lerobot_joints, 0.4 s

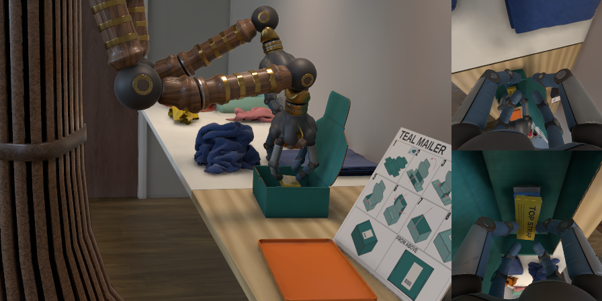R joints 21 16 -48 89 29 -95 -117, 587 2 890, -7 30 -95, -83 51 22, 50, tips 0 -37 178, 36 3 177, 0 33 176, -33 0 177. L joints 18 -1 -14 122 13 -103 -124, 581 212 1022, 32 -20 -93, 57 82 2, 40, tips 0 30 179, 30 0 178, 0 -30 178, -29 0 179. Torso joints 576. Base. Camera 615 -1854 1323, -10 97 -20, 99 11 3
{"right_j1.pos": 21.1, "right_j2.pos": 16.2, "right_j3.pos": -47.9, "right_j4.pos": 88.8, "right_j5.pos": 29.2, "right_j6.pos": -94.5, "right_j7.pos": -117.5, "right_grip.pos": 26, "right_thumb_x.pos": 0.0, "right_thumb_y.pos": -36.5, "right_thumb_z.pos": 178.1, "right_index_x.pos": 35.9, "right_index_y.pos": 2.7, "right_index_z.pos": 177.0, "right_middle_x.pos": -0.2, "right_middle_y.pos": 33.2, "right_middle_z.pos": 176.3, "right_ring_x.pos": -32.7, "right_ring_y.pos": 0.3, "right_ring_z.pos": 176.6, "left_j1.pos": 17.8, "left_j2.pos": -0.9, "left_j3.pos": -14.0, "left_j4.pos": 122.3, "left_j5.pos": 12.6, "left_j6.pos": -102.9, "left_j7.pos": -124.1, "left_grip.pos": 21, "left_thumb_x.pos": 0.0, "left_thumb_y.pos": 30.0, "left_thumb_z.pos": 178.7, "left_index_x.pos": 30.2, "left_index_y.pos": -0.1, "left_index_z.pos": 178.4, "left_middle_x.pos": -0.2, "left_middle_y.pos": -30.0, "left_middle_z.pos": 178.4, "left_ring_x.pos": -29.4, "left_ring_y.pos": 0.0, "left_ring_z.pos": 178.7, "t1.pos": 575.9, "forward.pos": 0.0, "left.pos": 0.0, "turn_left.pos": 0.0}

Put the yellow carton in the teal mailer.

{"right_j1.pos": 20.9, "right_j2.pos": 16.0, "right_j3.pos": -47.9, "right_j4.pos": 86.2, "right_j5.pos": 28.9, "right_j6.pos": -91.9, "right_j7.pos": -118.5, "right_grip.pos": 25, "right_thumb_x.pos": 0.0, "right_thumb_y.pos": -34.6, "right_thumb_z.pos": 177.0, "right_index_x.pos": 33.2, "right_index_y.pos": 0.3, "right_index_z.pos": 176.4, "right_middle_x.pos": -0.2, "right_middle_y.pos": 33.4, "right_middle_z.pos": 176.0, "right_ring_x.pos": -33.0, "right_ring_y.pos": 0.4, "right_ring_z.pos": 176.2, "left_j1.pos": 17.8, "left_j2.pos": -0.9, "left_j3.pos": -14.0, "left_j4.pos": 122.2, "left_j5.pos": 12.6, "left_j6.pos": -102.9, "left_j7.pos": -124.1, "left_grip.pos": 21, "left_thumb_x.pos": 0.0, "left_thumb_y.pos": 30.5, "left_thumb_z.pos": 178.7, "left_index_x.pos": 30.1, "left_index_y.pos": 0.0, "left_index_z.pos": 178.4, "left_middle_x.pos": -0.3, "left_middle_y.pos": -30.5, "left_middle_z.pos": 178.7, "left_ring_x.pos": -30.0, "left_ring_y.pos": 0.3, "left_ring_z.pos": 178.2, "t1.pos": 575.8, "forward.pos": 0.2, "left.pos": 0.0, "turn_left.pos": 0.0}
